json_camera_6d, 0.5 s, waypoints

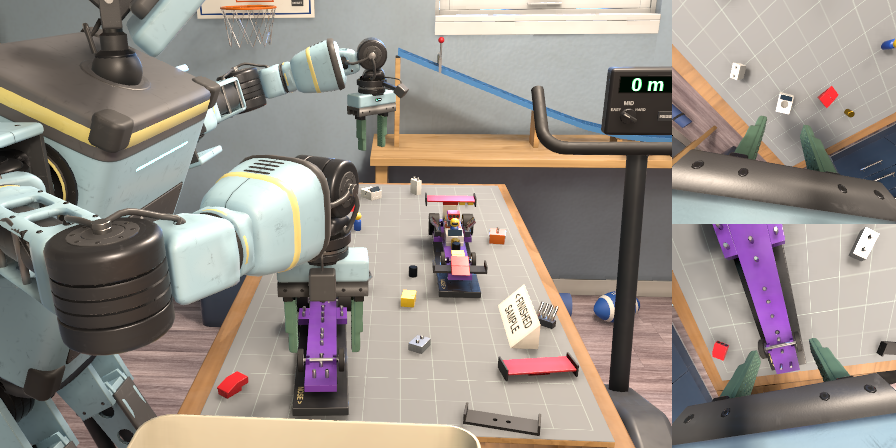R -15 151 902, 1 94 34, 100 -1 -1, 69. L 85 -192 1664, 2 94 34, -80 21 -56, 48. Base. Camera 528, -1 -94 -34
{"right": {"position": [-0.015, 0.151, 0.902], "rotation": [0.004, -0.338, 0.941, 1.000, -0.011, -0.008], "gripper": 0.069}, "left": {"position": [0.085, -0.192, 1.664], "rotation": [0.597, 0.259, -0.759, -0.802, 0.214, -0.558], "gripper": 0.048}, "base": [0.000, 0.000, 0.000]}

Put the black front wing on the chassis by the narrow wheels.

{"right": {"position": [0.173, 0.190, 0.841], "rotation": [0.255, -0.327, 0.910, 0.967, 0.074, -0.244], "gripper": 0.106}, "left": {"position": [0.085, -0.191, 1.664], "rotation": [0.597, 0.260, -0.759, -0.802, 0.214, -0.558], "gripper": 0.048}, "base": [0.000, 0.000, 0.000]}
